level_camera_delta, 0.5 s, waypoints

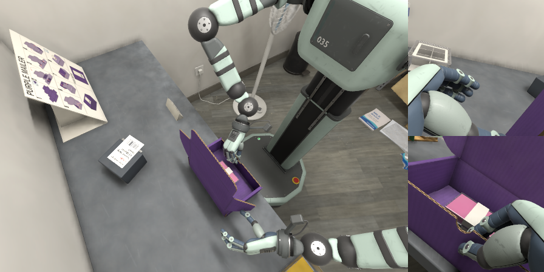R 122 679 292, 19 90 -38, -75 -12 -65, 0, tips 14 35 104, 18 44 106, 7 43 104, -11 40 102. L 88 597 68, -61 36 71, 75 0 66, 64, tips 12 -3 105, 18 -80 106, 3 -80 105, -11 -81 102. Base. Camera 1510, 0 86 50, 100 0 0

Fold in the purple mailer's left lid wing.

R501506500501500500500t504538474i497474484m497491495r502493497 L500502513501504500508t501509499i500499500m500500500r500500500 B500500500
